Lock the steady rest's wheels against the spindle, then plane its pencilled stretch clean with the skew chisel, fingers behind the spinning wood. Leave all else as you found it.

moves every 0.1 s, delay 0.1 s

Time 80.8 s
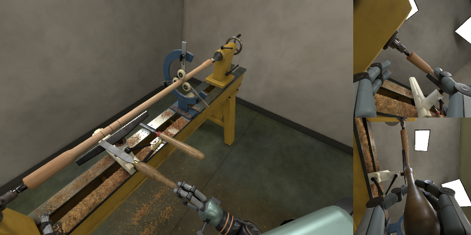C546 R500635296416486553513401495013t500484644i512513645m488515646e570611196 L405630269443494582567438542090t500555646i512447647m488447647e460600152 E483546

Rt500517494i500480489m500478488 L521483548492518505500
L519485542493516505500
L513490528495512504500
L507495515497507502500
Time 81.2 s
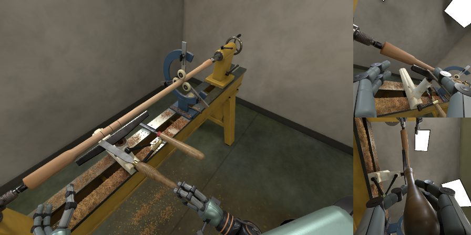C546 R500635296416486553513401495013t500484644i512513645m488514646e570611196 L414623287463500593579448532090t500555646i512447647m488447647e460607158 E483546

L505496509499505501500
L504496508499504501500
L503497508499504501500
L503497508498503501500
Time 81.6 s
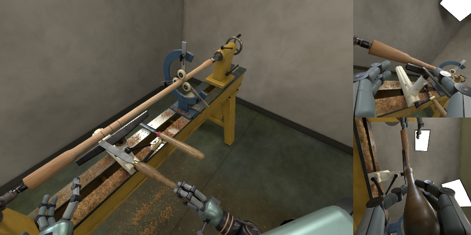C546 R500635296416486553513401495013t500484644i512513645m488514646e571611196 L416622291470502595582450527090t500555646i512447647m488447647e457610160 E483546

L504497508498503501500
L505496508499503502500
Re500500500 L505496508500504502500e498506505
L505495509499504502500e497503507
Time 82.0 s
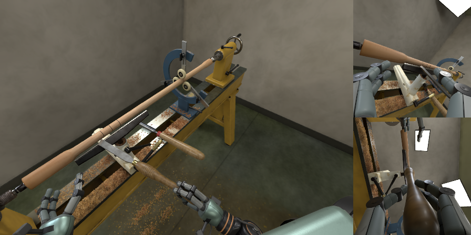C546 R500633296416486553513401495013t500484644i512513645m488514646e571609196 L418619294474503596584452524090t500555646i512447647m488447647e456610162 E483546

L509491519497508503500
L514490530495514506500
L516485536494516508500
L514487536493516508500
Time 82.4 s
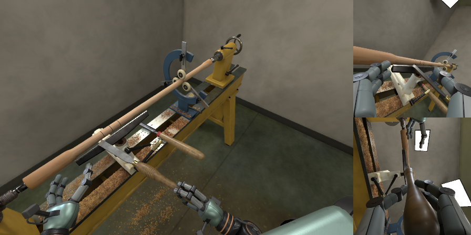C546 R500634297416486553513401495013t500484644i512513645m488514646e570611196 L423617303488507599590459514090t500555646i512447647m488447647e452617168 E483546

L512490534492515508500
L510491533492516509500
L508492531492516510500
L506493530492515509500
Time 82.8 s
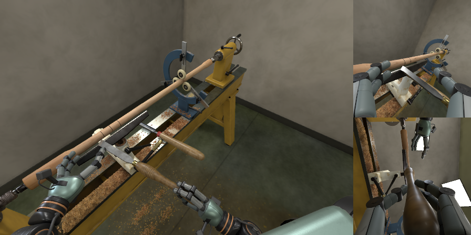C546 R500634296416486553513401495013t500484644i512513645m488514646e570611196 L428613317508517598596471497090t500555646i512447647m488447647e441627184 E483546

L505494529493515509500
L504495528493516509500
L503495526493516510500
L501496524493516510500
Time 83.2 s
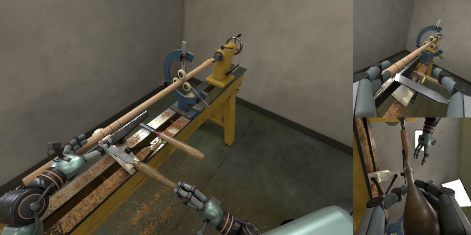C546 R500634296416486553513401495013t500484644i512513645m488514646e571611196 L431611329527529592596483478090t500555646i512447647m488447647e428631204 E483546

L499496521494516509500
L497496519494516509500
L495497518494516509500
L494498516495517510500
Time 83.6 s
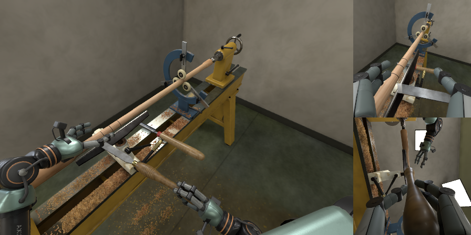C546 R500634296416486553513401495013t500484644i512513645m488514646e571611196 L430610338542542581590493457090t500555646i512447647m488447647e419629222 E483546

L492499514495517509500
L490499512495517509500
L488501509496516508500
L486504506496517508500
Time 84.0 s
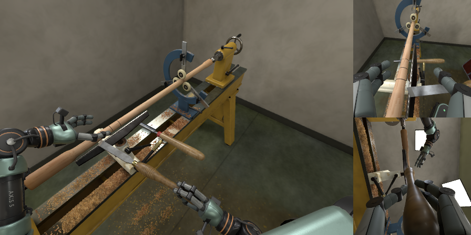C546 R500634296416486553513401495013t500484644i512513645m488514646e571611195 L427610344554553566578500437090t500555646i512447647m488447647e411623238 E483546

L484509502496516508500
L485514498497514507500
L489520495498509504500
L495524494499505502500
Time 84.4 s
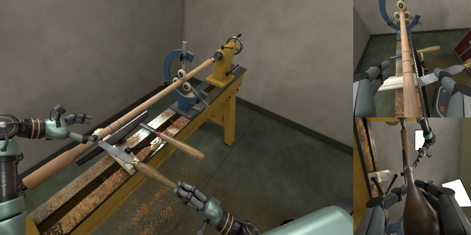C546 R500634296416486553513401495013t500484644i512513645m488514646e571611195 L421616344561561550562503422090t500555646i512447647m488447647e406616247 E483546

L499526494
L501525494500500501500
L503520495
R502499500 L505515495
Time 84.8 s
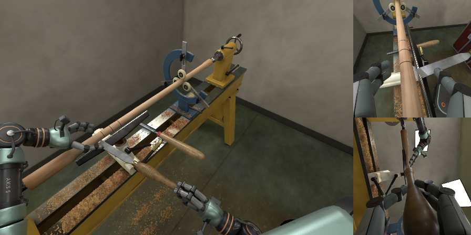C546 R500634296416486553513401495013t500484644i512513645m488514646e571611195 L420626342561562549560503420090t500555646i512447647m488447647e407618244 E483546

L507508497
L508504497
R501499500 L509502498
Rt500518493i500482490m500478488 L509502498
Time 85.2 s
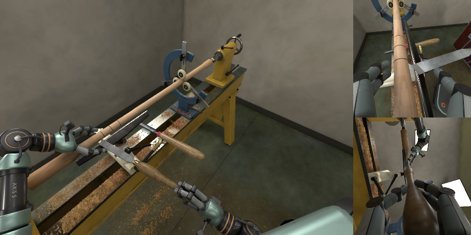C546 R501635296416486553513401495013t500484644i512512644m488514646e571611196 L422630341561562549560504420090t500555646i512447647m488447647e409620242 E483546

R502498499 L506500498
L503499498
hold
R500499499
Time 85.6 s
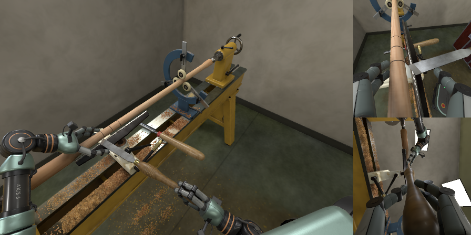C546 R501634297416486553513401495013t500484644i512512644m488514646e572611196 L424630341561563549560504420090t500555646i512447646m488447647e411621241 E483546

L500499499500500499500
hold
R500498498
R500498497 L501499499
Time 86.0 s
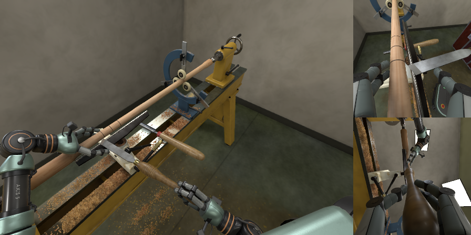C546 R501634297416486553513401495013t500484644i512512644m488514646e572611196 L424630341561562549560503420090t500555646i512446646m488447647e411621241 E483546

hold
hold
hold
R500499501 L502499499
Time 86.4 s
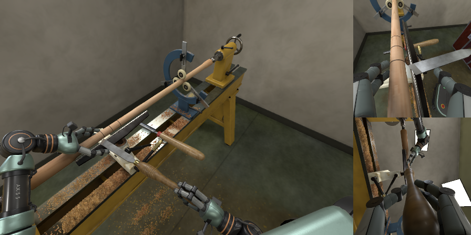C546 R501634296416486553513401495013t500484644i512512644m488514646e572610195 L424630341561562549560503420090t500555646i512446646m488447647e411621241 E483546

R499499503 L503499500
R498499503
R497499502
R498499501 L501499499
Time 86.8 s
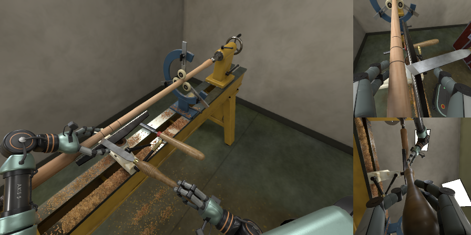C546 R500634297416486553513401495012t500483644i512512644m488514645e571611196 L425630341561562549560503420091t500555646i512446646m488447647e411621241 E483546

R500498500 Li500502501
R500499501 L501499500
R501499501t500519492i500484491 L502500501
Li500503500
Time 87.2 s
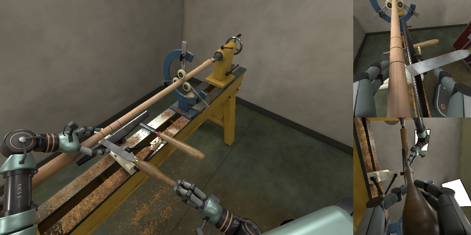C546 R500634298416486553513401495012t500483644i512512644m488514645e571612197 L425630342561562549560503420091t500555646i512446647m488447647e411621242 E483546

Lt500499500
R500498500 L501499499
L501499499i500503500
R500499500
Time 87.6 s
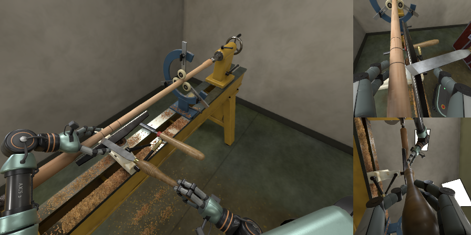C546 R500634298416486553513401495012t500483644i512512644m488514645e571612197 L425630342561562549560503420090t500554646i512446647m488447647e411621242 E483546

R500499501 L501500500
R501499501 L502500500500500500500
L502500500
Rt500524488i500487495m500483493 L501500500
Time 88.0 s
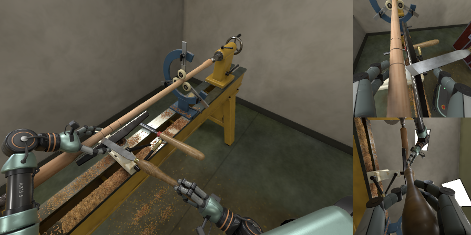C546 R501634299416486553513401495012t500483644i512512644m488514645e572612197 L426630342561562549560504420090t500554646i512447646m488447647e412621242 E483546

R500499500 L501500500
hold
R501499501 L501500500
Rt500522489i500485493m500481491 L501500500
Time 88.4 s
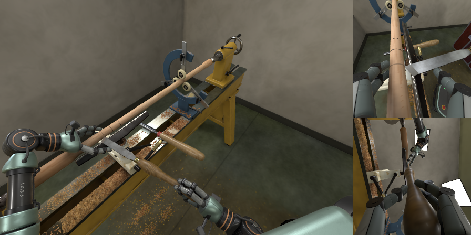C546 R501634299416486553514401495012t500484644i512513645m488515646e572612198 L426630342561562549560504420090t500554646i512447646m488447647e412621243 E483546

Li500503501
R500499500 L502499500
hold
R500499500 L501500500i500504500
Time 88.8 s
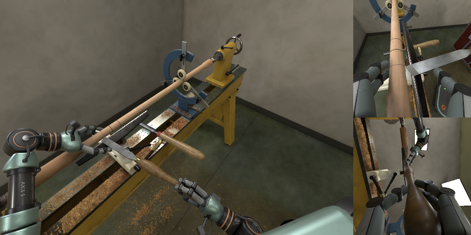C546 R501634299416486553514401495012t500484644i512513644m488515646e573612198 L426630343561562549560504420090t500554646i512446647m488447647e413621243 E483546

R501499500 L501500500
R501499501
L502500500
R501499500
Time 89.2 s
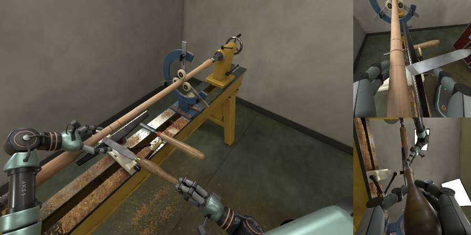C546 R502634300416486553514401495012t500484644i512513644m488515646e573613199 L426630343561562549560504420089t500554646i512447646m488447647e413621243 E483546

L502500500
R502499499
R503499498 L502499500
R503499498
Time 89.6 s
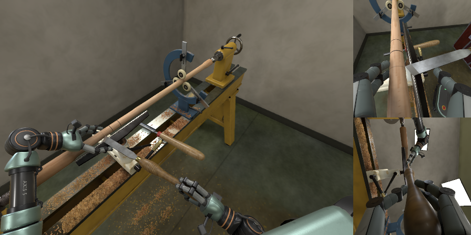C546 R502634300416486553514401495012t500484644i512513644m488515646e574612199 L427630343561562549560504420089t500554646i512447646m488447647e413621243 E483546

Li500503501
hold
Rt500521490m500480491
L500500499
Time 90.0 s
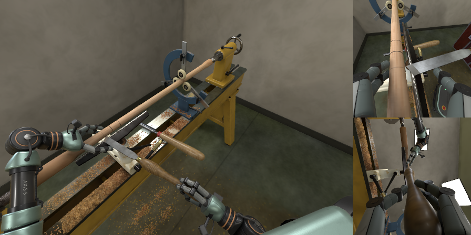C546 R503634299417486553514401495012t500484644i512513644m488515646e575612199 L427630344561562549560504420090t500554646i512447647m488447647e413621244 E483546

R501499501 L501500500
R503499503 L504500502
R503499505 L505500503
R501499504 L504500502
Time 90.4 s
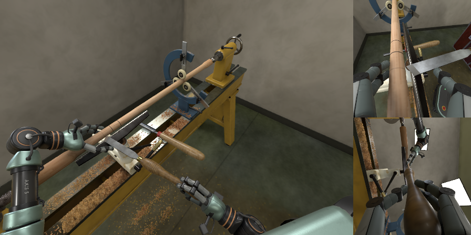C546 R503634300416486553514401495012t500484644i512513644m488515646e576612199 L428630344561562549560504420089t500554646i512447647m488447647e414621244 E483546

R499499503
R499499501500500500500 L502499499
R500498500 Li500504500
R500498500
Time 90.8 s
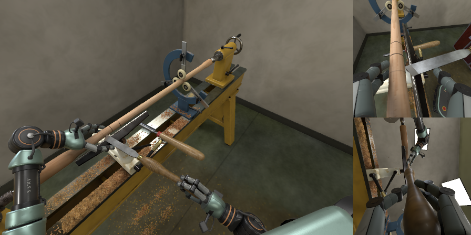C546 R503634302416486553514401495012t500484644i512513644m488515646e576613201 L428630345561562549560504420090t500554646i512446647m488447647e415621245 E483546

L501500500
R500499501t500521491i500484493 L502500500
L502500500
R501499500 L502500500
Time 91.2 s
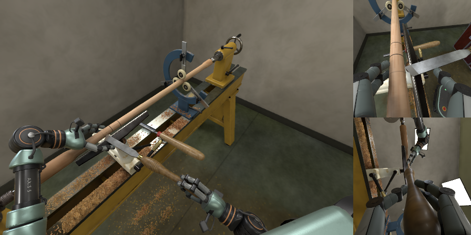C546 R503634302416486553514401495012t500484644i512512644m488515646e577613201 L428630345561562549560504420090t500554646i512447646m488447647e415621245 E483546

R500499500
R500499501 L501501500
hold
L502500500
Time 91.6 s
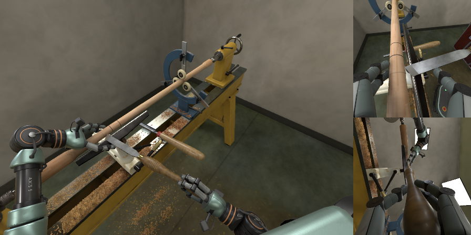C546 R504634302416486553513401495012t500484644i512512644m488515646e577613201 L429630346561562549560504420090t500554646i512447646m488447647e415621246 E483546

R500499500t500523488i500486494m500482492
R500499501
L501501499
R501499500 L501500500
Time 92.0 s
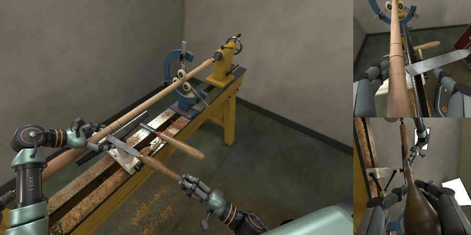C546 R504634303416486553514401495012t500485644i512513644m488515646e578613202 L429630346561562549560504420090t500554646i512447646m488447647e415621246 E483546

R501499500 L501500500i500504501
L501501500
R500499500
R500499500 L502500499
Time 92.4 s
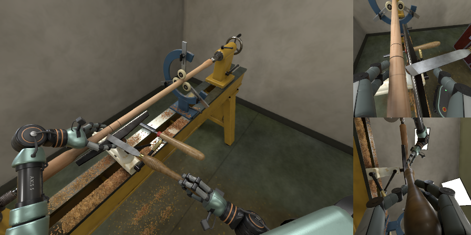C546 R504634303416486553513401495012t500485644i512513645m488515646e579613202 L429630346561562549560504420090t500554646i512447647m488447647e416621246 E483546

hold
R500499501 L501500500
R501499501
L501501500
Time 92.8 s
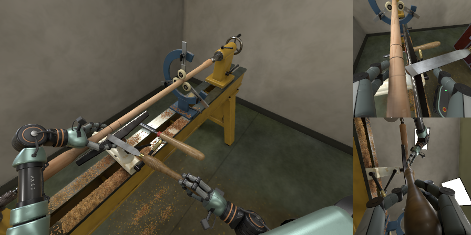C546 R505634303416486553514401495012t500485643i512513645m488515646e579614203 L429630347561562549560504420090t500554646i512447647m488447647e416621247 E483546

hold
R500499500 L502500500
R501499500t500521490m500481492
R503499499
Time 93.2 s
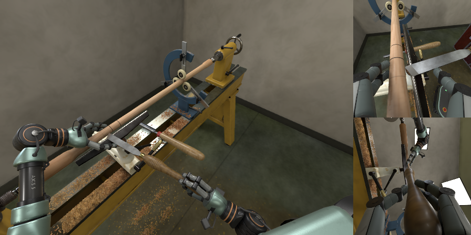C546 R505634304416486553514401495012t500485643i512513645m488515646e579614203 L430630347561562549560504420090t500554646i512447647m488447647e416621247 E483546

R504499499 L503500501
R505499501 L505500503
R504499503500500500500 L505500503
R502499504 L504500502
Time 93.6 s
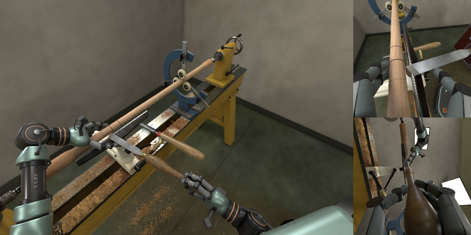C546 R507634304416486553513401495012t500485644i512513645m488515646e582613204 L431630348561562549560504420090t500554646i512447647m488447647e418621248 E483546

R500499503 Li500505500
hold
hold
R500499500 L501500499
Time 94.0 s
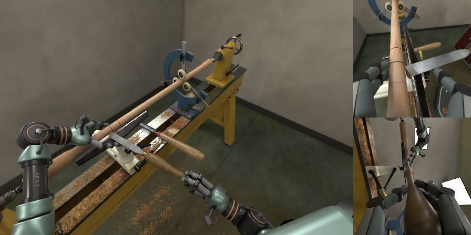C546 R506634305416486553513401495012t500485644i512513645m488515646e582614205 L431630349561562550560504420090t500554646i512447646m488447647e418621248 E483546

L502501500
R501499501
L501501500
Li500504501
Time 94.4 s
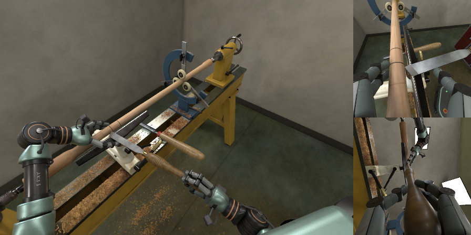C546 R507634306416486553513401495012t500485644i512513645m488515646e583614205 L432630349561562550560504420089t500554646i512447646m488447647e418621249 E483546

R500499500 L501500499
R500499500 L502500499
L502500500
R501499500
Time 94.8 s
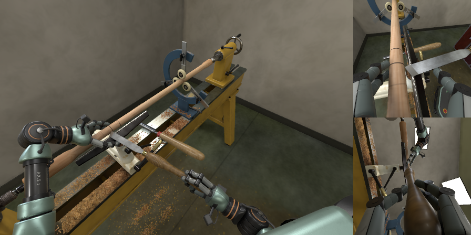C546 R507634306416486553513401495012t500485644i512513644m488515646e583614206 L432630349561562549560504420090t500554646i512447647m488447647e419621249 E483546

Rt500522489
R500499500 L502500499
R500499500 L502500499
hold
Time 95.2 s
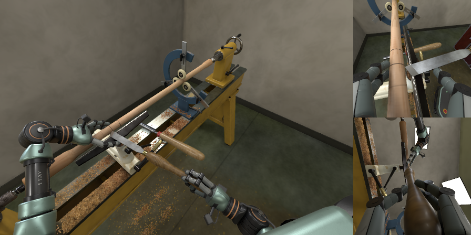C546 R507634306416486553513401495012t500485644i512513645m488515646e584614206 L432630350561562549560504420090t500554646i512447647m488447647e419621249 E483546

R501499500 L501501500
hold
R500499500 L502501500
R500499500
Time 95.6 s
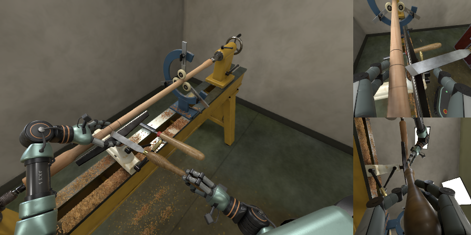C546 R508634307416486553513401495012t500485644i512513645m488515646e584614206 L433630350561562549560504420090t500554646i512447647m488447647e419621250 E483546

R501499500 L501500499
L501501499
R500499501 L501501500
hold
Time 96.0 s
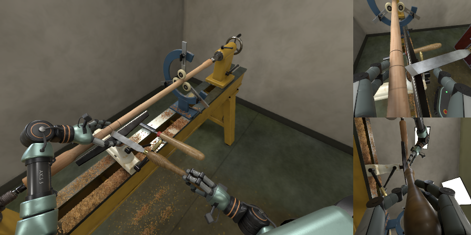C546 R508634307416486553513401495012t500485644i512513645m488515646e585614207 L433630350561562550560504420090t500554646i512447647m488447647e420620250 E483546

R500499500
R500499500 L501501500
R501499500
R503499498
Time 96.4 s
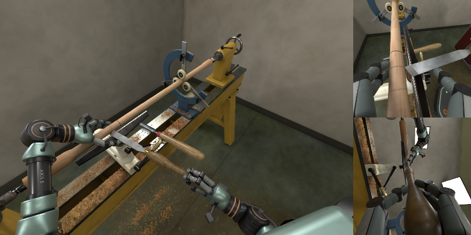C546 R508634307416486553513401495012t500485644i512513645m488515646e585614207 L433630351561562549560504420090t500554646i512447647m488447647e420620250 E483546

L501500499
R502499497
hold
Li500504500
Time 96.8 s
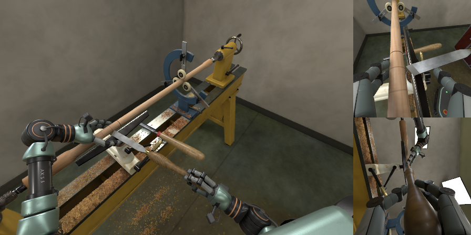C546 R509634307416486553513401495012t500485644i512513645m488515646e586614207 L433630351561562549560504420090t500554646i512447647m488447647e420620250 E483546

hold
R501499501 L501501500
R502499503 L504501502
R503499505 L505501503
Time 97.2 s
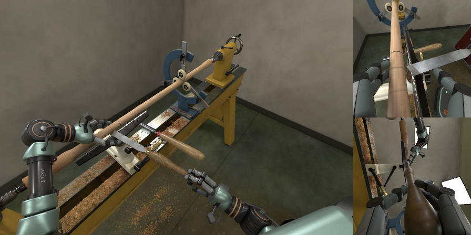C546 R509634307416486553513401495012t500485644i512513645m488515646e587614208 L433630351561562549560504420089t500554646i512447646m488447647e420620251 E483546

R501499505 L505500502
R499499503
R499499501
L501501499
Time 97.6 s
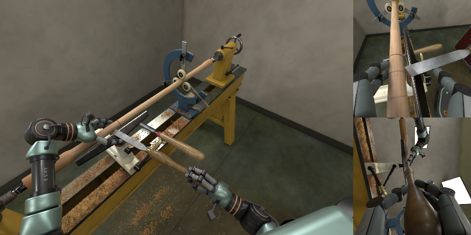C546 R510634309416486553513401495012t500485644i512513645m488515646e587614209 L435630352561562550560504420090t500554646i512447646m488447647e421620252 E483546

R500499500
R500499501 L501501500
L501501500i500505501
R500499501 L501501500
